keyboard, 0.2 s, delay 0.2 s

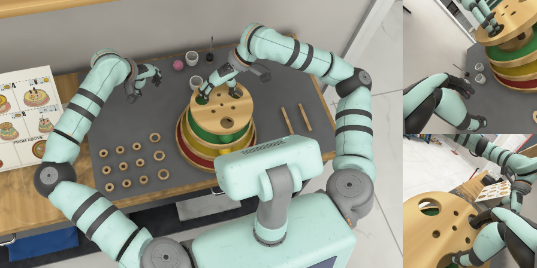R 99 1020 627, 4 99 -11, -97 1 -25, 53, tips 13 7 105, 16 72 105, 4 73 105. L -99 1043 664, 0 100 0, -71 0 -70, 44, tips 12 -11 105, 20 -68 106, 5 -67 105. Base. Camera 1226, 4 89 45, 100 -5 0

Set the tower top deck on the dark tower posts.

R> s1 x15 thumb -2 0 1 index 1 0 0 L> x1
